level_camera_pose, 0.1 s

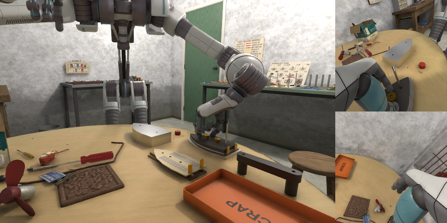R -309 -132 563, 0 100 0, 25 0 -97, 119, tips 21 -14 152, 30 130 154, 6 130 155. L 150 240 716, -3 97 24, 99 0 12, 15, tips 21 -33 153, 23 -83 155, 9 -55 92. Base. Camera 291, 0 21 98, 100 0 0
R423467391500600500525500403119t500500500i500500500m500500500 L538560429497597524599500512015t500500500i500500500m500500500 B500500500

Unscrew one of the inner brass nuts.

L537560429507596525596500472005t500491500i500506500m500500501
